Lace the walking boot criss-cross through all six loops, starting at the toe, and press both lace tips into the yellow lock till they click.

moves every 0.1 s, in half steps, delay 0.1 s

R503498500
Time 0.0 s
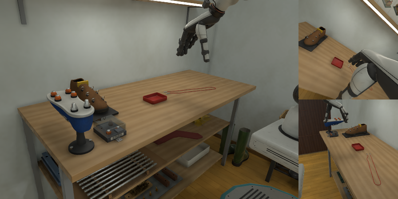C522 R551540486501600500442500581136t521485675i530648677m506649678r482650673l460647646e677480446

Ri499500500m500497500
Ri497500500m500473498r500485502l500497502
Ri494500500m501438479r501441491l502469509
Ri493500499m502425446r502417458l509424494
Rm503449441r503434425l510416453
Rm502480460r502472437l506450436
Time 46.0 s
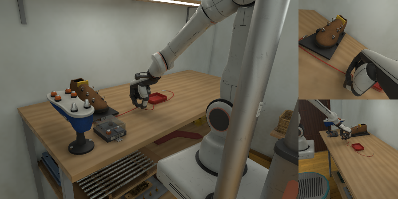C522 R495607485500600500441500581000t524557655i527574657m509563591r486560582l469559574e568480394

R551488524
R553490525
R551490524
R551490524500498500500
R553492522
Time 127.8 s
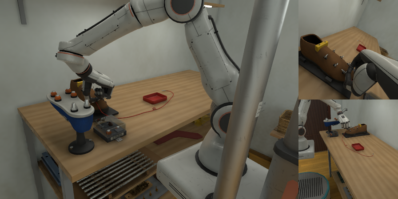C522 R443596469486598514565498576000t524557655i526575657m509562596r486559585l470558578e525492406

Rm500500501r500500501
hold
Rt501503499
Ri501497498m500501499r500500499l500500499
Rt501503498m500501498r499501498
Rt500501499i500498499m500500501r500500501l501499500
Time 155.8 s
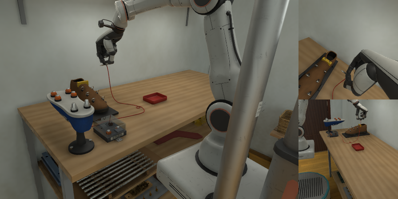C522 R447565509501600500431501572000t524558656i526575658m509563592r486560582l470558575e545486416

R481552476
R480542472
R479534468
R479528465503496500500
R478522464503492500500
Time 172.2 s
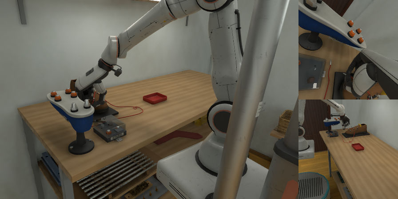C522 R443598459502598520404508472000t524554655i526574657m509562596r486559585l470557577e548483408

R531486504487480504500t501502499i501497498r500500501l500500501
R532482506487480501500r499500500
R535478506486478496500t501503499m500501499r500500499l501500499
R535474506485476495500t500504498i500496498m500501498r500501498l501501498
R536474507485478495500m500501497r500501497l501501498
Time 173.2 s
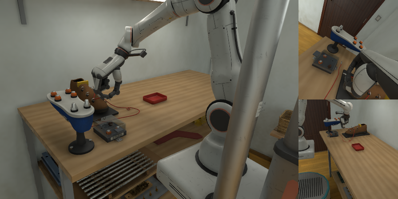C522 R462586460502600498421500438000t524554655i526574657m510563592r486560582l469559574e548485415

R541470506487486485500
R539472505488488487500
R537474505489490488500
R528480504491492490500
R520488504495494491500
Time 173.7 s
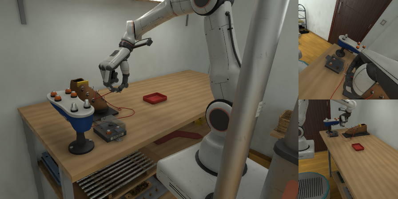C522 R472578461512599488429500430000t524554655i526574657m510563592r486560582l469559574e547486419

R511494501
Rt501503499i501497498r500501499
R501498499499500499500t501502499i501498498m500500501r500500501l501499501
R501500499499500499500m500499503r500499502l501499502
Rr500499503
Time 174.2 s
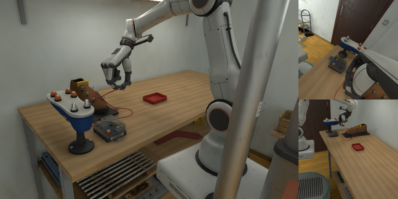C522 R474577461515598486430500428000t525554655i527574657m510563592r486560583l469558575e546487420

R508494500499500499500m499500503l500500502
R514488501
R522480504499500499500
R529474506497500497500
R535470506496500496500
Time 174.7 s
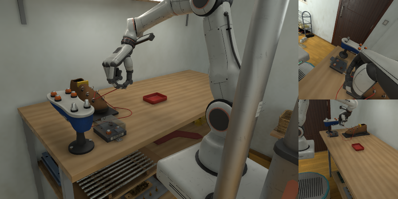C522 R477575462516598485430500428000t525554654i527575656m509563596r486559585l469558577e548486419

R538468506495500494500
R538466506495500494500
R538466506495500494500i500497499
R538466506495500494500t500503499m500500499r500500499l501500499
R538466506495500494500i500496498m500500498r500501498
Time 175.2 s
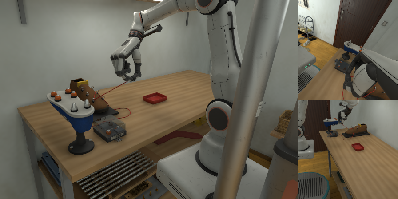C522 R487566464520596481430500428000t525554654i527575657m509563596r486559585l469558577e551485418

R537466505496500493500m500500497l501500498
R534464502496500493500i501495498r499501498l500501498
R534462499495498494500m500500498r499501498
R534462499493498493500
R530466500
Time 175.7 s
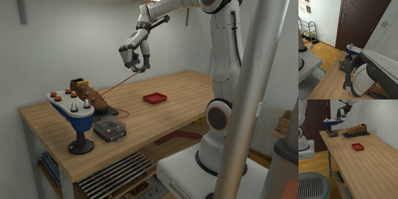C522 R497556464523595477430500428000t524554655i527574657m509563592r485560582l469559575e554484417

R527470500495500494500
R520476498
R513484499
R507492499499500496500i501497497
Rt500502499i500498498m500500501r500499501l501499501
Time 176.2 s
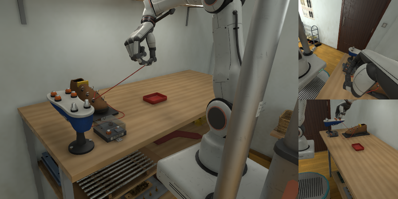C522 R502550464526593475430500428000t525554655i527574657m509563592r485560582l469559575e555484417

Rm500500503r500499502l501499502
R501498499r500499502
Rt501502499m500500503r500500502l501499502
hold
hold
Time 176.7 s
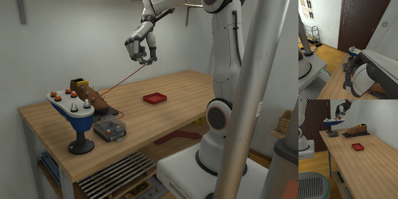C522 R502550464527593475430501428000t525554655i526575657m509562595r486559585l470557577e555484417

hold
hold
hold
hold
R507498496501500501500
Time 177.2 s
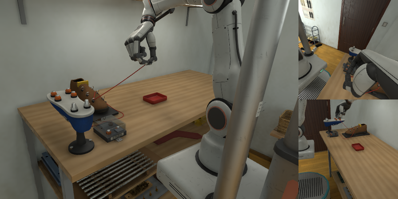C522 R502550464528593475430501428000t525554655i526575657m509562596r486559585l470557578e555484417

R513500491503500503500
R515512489505500506500
R510530491508502509500
R499552493508502509500
R490568495509502510500
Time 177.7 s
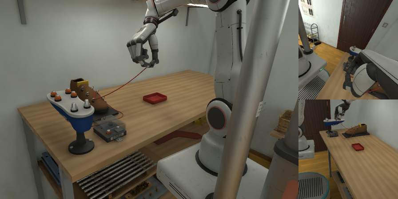C522 R504554463523595479430501429000t525554655i526574657m509562596r486559585l470557578e558482412

R485576498511502512500
R483578499511502512500i501497498
R483582499511502512500t500503499i501496498m500500499r500500499l500501499
R484580501511502512500m500500498r500500498l500501498
R486574499512502513500m500501497r500501497l500501498
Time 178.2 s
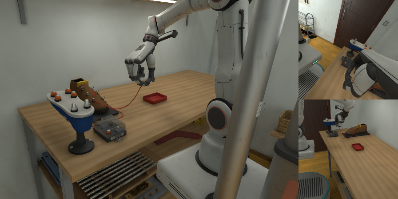C522 R499577463515598486429501430000t525554655i527574657m509562595r486559585l469557577e557482412

R487570498512504511500l501501498
R490564498512504511500r500501498
R493560498511502512500m500500499
R494556500509502510500
R494556500508502509500
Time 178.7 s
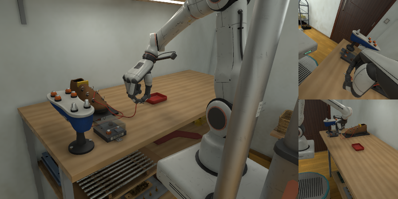C522 R495595463506600494427501432000t525554655i527574657m509563592r486560582l470559575e557483413

R496556498508502509500
R499552499510502508500
R502546496
R506538492504500504500
R509528489
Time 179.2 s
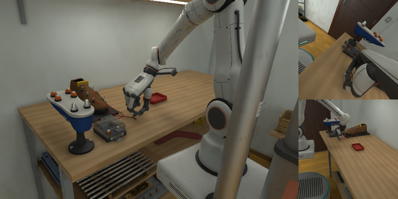C522 R494610463501600500426501433000t525554655i527574657m509563592r486560582l470559574e555484416

R512520486
R515512484
R518506481t499502499i500498499m500500501r500499501l500499501
R516504482t500502499m500499503r500499502l500499502
R515504487r500499503
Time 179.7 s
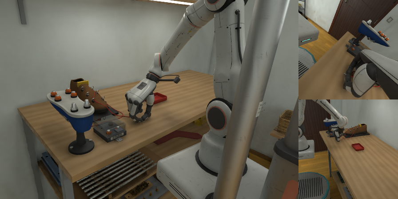C522 R498614459500600501426501433000t524554655i527574657m509563592r486560583l469558575e557483414

R510504491m500500503l501500502
R507504493t501503499i501497498m500500501l501500501
Rr500500499l501500500
R503504497i501496498m500500499l500500499
Rm500501498r499501497l500501498
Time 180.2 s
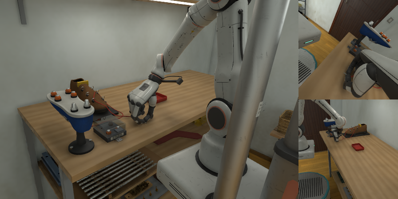C522 R499614457500600501426501433000t525554654i527575656m509562595r486559585l470558577e558483413

Rt500504499m500501497l500501498
hold
R501502499
R501500499t500503499i500497499
Rt500501500i500499500
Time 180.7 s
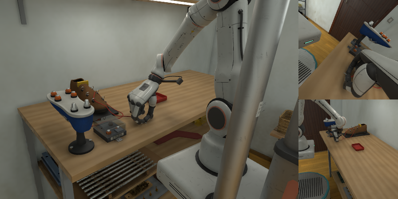C522 R499614457500600501426501433000t525554654i527575656m509563592r485560582l469559575e558483413

R501500499t500499500i500501500
Rt500498500
Rt500498500i500502500
Rt500497500i500503500
Rt500494500i499509500m500500502r500499502l500499502
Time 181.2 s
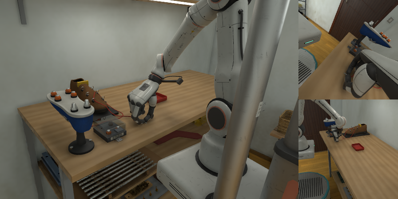C522 R499614457500600501426501433000t524552655i527576656m509563592r485560582l469559575e558483413

Rt500495500i498511500m500499507
Rt500498500i498510500m500500508r500499503l501497505
Ri498507501m500500508r500500503l501498505
Rm500499505r500500503l501498504
Ri499501501m500499504r500500503l501500502
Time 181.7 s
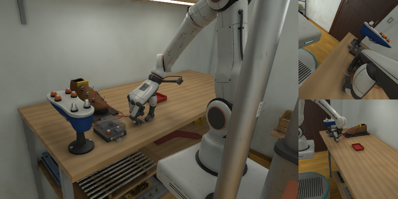C522 R499614457500600501426501433007t524547655i525589656m509562602r486559587l469555580e558483413

Rr500500503l501500503
Ri499499501r500500503
Rm499500501r500500503l501500502
R500498500i499498501
R500492500i500498501r500499502l500500501
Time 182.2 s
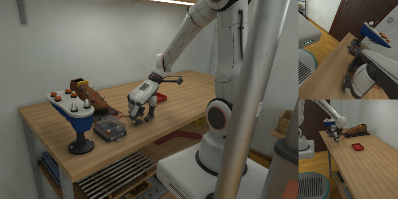C522 R499614457500600501426500433006t524548655i525589657m509561605r486558592l470555584e558482413

R501484501500502500500i500497500
R501472504500506500500r500499502
R499460511500512500500m500501501
R496456528500528500500
R492456548500544500500
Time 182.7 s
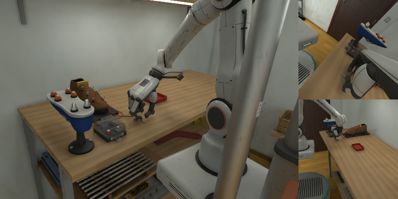C522 R499607459500600501421501439005t524548655i525587657m509561605r486557594l469555585e561481408

R489456562499558501500i500499499
R488458567500564500500
R488458573501568501500
R486456574503570503500
R486454574504572502500
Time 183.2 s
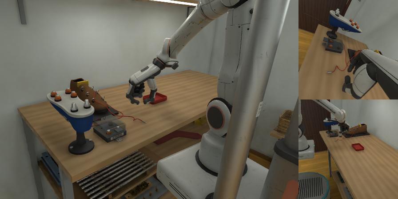C522 R495596477500600499400500493005t524548655i525586657m509562605r486557594l469555585e564480402

R487456572503568500500
R487460566503564500500
R487466557504556502500i501499500
R489470545506544500500
R494478532506530500500
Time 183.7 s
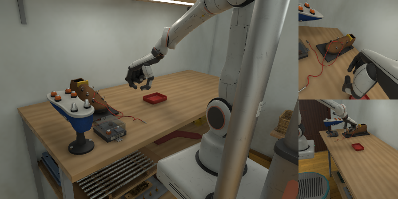C522 R492585495500600499413501550005t524548655i526586657m509562606r486557594l469555585e566480398

R496488517504516502500i499500500
R501496504503506500500i499500500
hold
hold
hold
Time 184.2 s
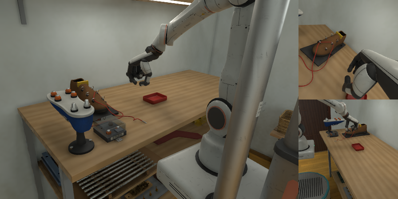C522 R491583498500600500419500559005t524548655i525586657m509562606r486557594l469555585e566480397

R500500500
hold
R500502500
hold
hold
hold
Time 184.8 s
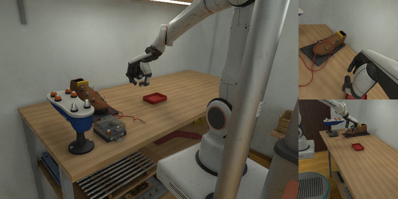C522 R491584498500600501419500559005t524548655i525586657m509562606r486557594l469555585e566480398

R496502493500488500500t500501500i500499500
R491508487503476500500t501503499i501497499m500500497r500500497l501501498
R487516480503460500500t500501499i500499499m499500500r500500499l501500500
R483524472503446500500t500503499i500497499m500500498r500500498l501500498
R479528468503438500500t500499500i499500500m500500502r500500501l500500501
